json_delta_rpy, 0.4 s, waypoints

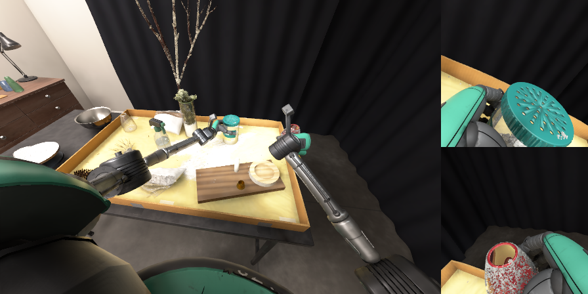R 597 -77 204, 73 27 -62, 35 -94 0, 68, tips 15 6 124, 21 87 125, 4 91 125, -13 88 122, -28 84 109. L 713 200 99, 55 -72 -42, -80 -60 -1, 82, tips 16 2 124, 21 -94 125, 4 -95 125, -12 -95 122, -28 -90 109. Base. Head 20 44. Camera 79 28 592, 67 25 -70, 34 -94 0

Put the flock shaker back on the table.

{"right": {"position": {"x": -0.3, "y": -0.1, "z": 0.4}, "grip": 0.56, "thumb": {"thumb_x": 0.8, "thumb_y": 24.0, "thumb_z": -2.0}, "index": {"index_x": -1.0, "index_y": -12.9, "index_z": -0.2}, "middle": {"middle_x": 0.7, "middle_y": -8.7, "middle_z": -0.8}, "ring": {"ring_x": 0.3, "ring_y": -4.0, "ring_z": -0.1}}, "left": {"position": {"x": -0.4, "y": 0.0, "z": -10.6}, "grip": 0.70, "thumb": {"thumb_x": 2.0, "thumb_y": -40.1, "thumb_z": -3.1}, "index": {"index_x": -1.0, "index_y": 22.6, "index_z": 0.4}, "middle": {"middle_x": 0.3, "middle_y": 11.9, "middle_z": -0.3}, "ring": {"ring_x": 0.8, "ring_y": 5.1, "ring_z": 0.3}, "little": {"little_x": 0.0, "little_y": 0.0, "little_z": 0.1}}, "base": {"forward": 0.1, "left": 0.1, "turn_left": 0.0}}
